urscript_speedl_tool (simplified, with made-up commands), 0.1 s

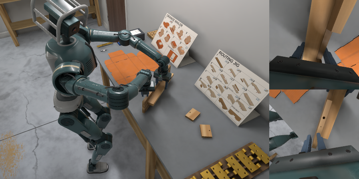R 44 936 911, 3 97 26, 100 -3 0, 19. L 164 1002 1058, 0 100 0, -87 0 49, 58. Base. Camera 1064, -2 70 72, 100 2 0

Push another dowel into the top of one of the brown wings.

right: speedl(in_tool([-0.001, -0.008, 0.011, 0.00, 0.00, 0.00]), a=5)
right: rq_move(208)
left: speedl(in_tool([0.000, 0.000, 0.000, 0.00, 0.00, 0.00]), a=5)
left: rq_move(213)
set_base([0.000, 0.000, 0.00])
